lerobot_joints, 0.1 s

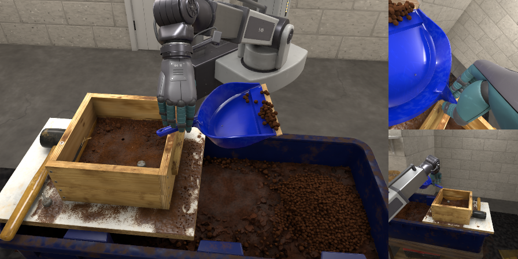R joints 71 115 147 21 -83 -32, 329 -586 322, 2 -3 -100, 81 -58 4, 16, tips 16 30 122, 20 61 122, 5 61 122, -12 52 118, -28 59 108. Torso joints 494. Camera 745 -896 781, -57 46 -68, 63 78 -1
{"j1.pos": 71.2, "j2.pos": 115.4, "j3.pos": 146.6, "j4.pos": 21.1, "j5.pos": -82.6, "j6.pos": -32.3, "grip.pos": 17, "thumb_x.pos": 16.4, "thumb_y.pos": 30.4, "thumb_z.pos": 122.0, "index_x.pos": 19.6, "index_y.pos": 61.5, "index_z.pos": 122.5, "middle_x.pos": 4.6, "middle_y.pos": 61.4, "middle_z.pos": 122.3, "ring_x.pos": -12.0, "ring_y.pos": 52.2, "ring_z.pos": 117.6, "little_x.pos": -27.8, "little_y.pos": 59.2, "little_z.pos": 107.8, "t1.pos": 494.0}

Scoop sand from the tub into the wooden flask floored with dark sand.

{"j1.pos": 76.1, "j2.pos": 115.5, "j3.pos": 159.1, "j4.pos": 22.4, "j5.pos": -83.7, "j6.pos": -34.1, "grip.pos": 1, "thumb_x.pos": 21.6, "thumb_y.pos": 64.4, "thumb_z.pos": 105.0, "index_x.pos": 19.7, "index_y.pos": 41.2, "index_z.pos": 115.6, "middle_x.pos": 4.8, "middle_y.pos": 53.7, "middle_z.pos": 119.4, "ring_x.pos": -12.2, "ring_y.pos": 52.9, "ring_z.pos": 117.4, "little_x.pos": -27.6, "little_y.pos": 59.8, "little_z.pos": 107.8, "t1.pos": 494.0}
